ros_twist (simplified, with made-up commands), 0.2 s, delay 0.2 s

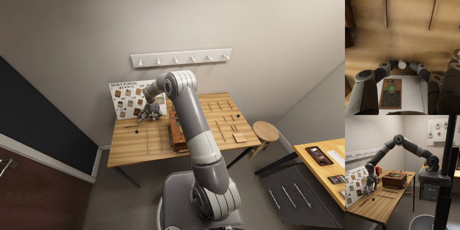R 651 249 25, 0 3 -100, -6 100 3, 36, tips 0 -31 176, 30 122 159, 0 28 178, -30 125 157. Base. Head -5 50. Camera 16 150 823, 63 -6 -77, -9 -100 0

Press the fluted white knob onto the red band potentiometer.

twist: {linear: {x: 0.000, y: 0.000, z: 0.000}, angular: {x: 0.00, y: 0.00, z: 0.00}}
gripper: {position: 0.011}
thumb: {thumb_x: 0.000, thumb_y: 0.004, thumb_z: -0.002}
index: {index_x: 0.000, index_y: 0.000, index_z: 0.000}
middle: {middle_x: 0.000, middle_y: -0.013, middle_z: -0.004}
ring: {ring_x: 0.000, ring_y: 0.000, ring_z: 0.000}
cmd_vel: {linear: {x: 0.000, y: 0.000}, angular: {z: 0.00}}
head: {pan: 0.00, tilt: 0.00}
